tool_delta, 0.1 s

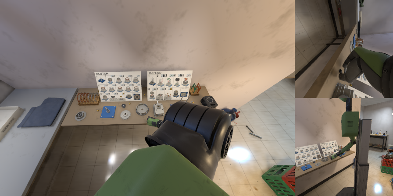R 36 833 362, -1 68 74, -100 1 -3, 13, tips 15 27 124, 15 66 125, 6 44 74, -10 40 66. Base. Head -49 54. Camera 853, 0 81 58, 100 0 0

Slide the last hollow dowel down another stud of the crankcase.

R500500507500500500499t500500500i500500500m500500500r500500500 E500500
